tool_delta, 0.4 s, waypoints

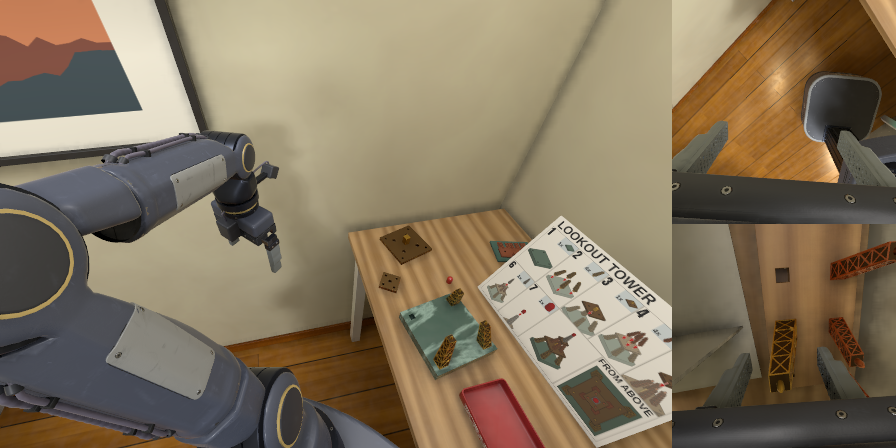R 766 716 -222, 11 99 1, 97 -11 22, 65. L -166 471 393, 0 100 0, 82 0 -58, 110. Base. Camera 800, 0 71 71, 100 0 0

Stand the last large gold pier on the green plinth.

R500500500500500500439 L500500500500500500500
